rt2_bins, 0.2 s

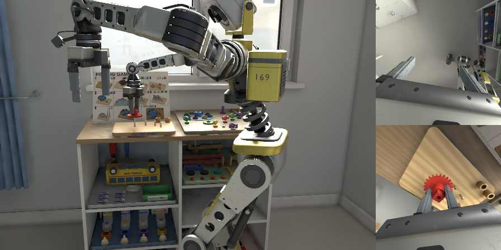R 597 -219 862, 0 1 -100, -14 -99 -1, 30. L 309 466 1061, 0 0 -100, 0 -100 0, 110. Base. Camera -246 1175 1197, 36 -90 -24, -93 -37 1

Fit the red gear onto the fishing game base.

0 128 128 109 128 128 128 207 128 128 128 128 128 128 0 128 128 128
